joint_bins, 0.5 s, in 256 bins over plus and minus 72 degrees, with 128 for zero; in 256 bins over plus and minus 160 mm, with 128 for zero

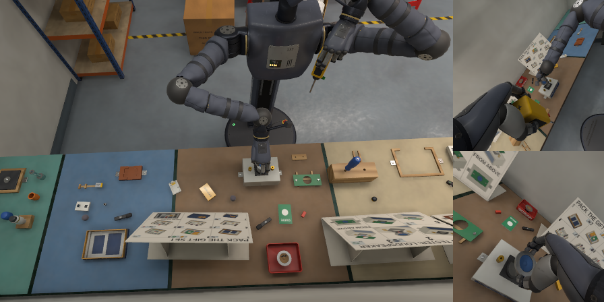R joints 101 36 -112 118 52 -71 94, 517 -99 935, 0 0 -100, 100 0 0, 51, tips 16 14 124, 24 79 125, 6 80 125, -10 42 56, -22 42 51. L joints 121 43 -50 129 115 -101 69, 277 101 1264, -2 -4 -100, -87 50 -1, 36, tips 14 -20 124, 24 -70 125, 7 -71 125, -10 -43 56, -22 -42 51. Torso joints 677. Base. Camera 934 -242 1961, -43 -1 -91, 4 100 -3

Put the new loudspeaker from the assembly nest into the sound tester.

125 127 127 127 124 129 130 96 128 128 128 128 128 128 128 128 128 128 128 128 128 128 128 128 128 128 128 128 128 128 56 129 128 128 128 128 128 128 128 128 128 128 128 128 128 128 128 128 128 128
